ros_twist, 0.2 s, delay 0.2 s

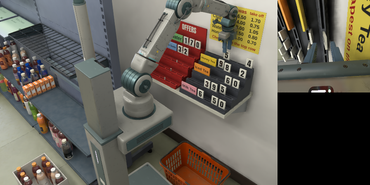R 685 -20 246, 10 0 -99, 99 8 10, 33. Base. Camera -550 -885 1016, 46 67 -58, 79 -61 -7

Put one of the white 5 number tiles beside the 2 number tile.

twist: {linear: {x: 0.005, y: -0.002, z: -0.025}, angular: {x: 0.00, y: 0.00, z: 0.00}}
gripper: {position: 0.033}
cmd_vel: {linear: {x: 0.000, y: 0.000}, angular: {z: 0.00}}
